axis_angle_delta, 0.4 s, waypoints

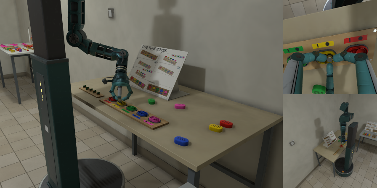R 171 -196 24, -4 0 -100, 65 76 -3, 19, tips 0 -18 136, 15 9 136, -15 9 136. Base. Camera -539 -1241 495, 60 73 -32, 77 -63 0

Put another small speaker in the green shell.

position: -0.1 0.0 0.8; gripper: 2.1; thumb: 0.0 0.0 0.0; index: 0.2 0.1 0.1; middle: -0.1 0.1 0.0
base: 0.0 0.0 -0.1
